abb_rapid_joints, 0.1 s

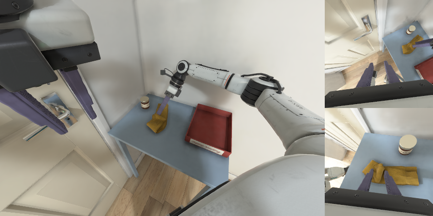R joints 78 45 -79 69 110 -78 -28, 560 -216 75, -1 50 -86, 74 -58 -34, 40. L joints 133 19 -84 108 118 -101 110, 340 54 350, 29 10 -95, 34 -94 0, 40. Torso joints 305. Base. Head -25 42. Camera 145 -35 501, 67 -31 -67, -42 -91 0
T_ROB_R: MoveAbsJ [78.2,45.0,-79.1,69.1,109.6,-78.2,-27.9], vmax, fine, tool0;
T_ROB_R: g_MoveTo 40.2;
T_ROB_L: MoveAbsJ [133.3,19.5,-84.2,108.1,118.3,-101.4,110.4], vmax, fine, tool0;
T_ROB_L: g_MoveTo 40.3;
Set_torso [305.1];
Set_base [0.0,0.0,0.0];
Set_head [-25.0,41.9];

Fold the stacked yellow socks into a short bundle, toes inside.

T_ROB_R: MoveAbsJ [82.6,40.1,-81.2,61.8,103.1,-81.2,-28.3], vmax, fine, tool0;
Set_base [-0.3,0.0,0.0];
